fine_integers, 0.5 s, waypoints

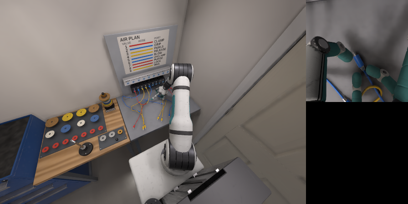R 662 -256 23, 34 21 -92, -78 -49 -40, 33, tips 0 -25 132, 113 -37 129, 15 20 133, -15 20 132, -112 -37 130. Base. Camera 12 150 820, 57 -29 -77, -45 -89 0
66161,-25559,2296,-24221,13416,-2837,3299,0,-2466,13247,11252,-3684,12872,1454,1956,13260,-1457,1963,13224,-11177,-3652,13014,0,0,0

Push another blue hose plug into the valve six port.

62936,-26618,5696,-24221,13419,-2823,3326,0,-2458,13247,11261,-3685,12862,1454,1972,13255,-1472,1973,13233,-11329,-3720,12888,-6,-24,0
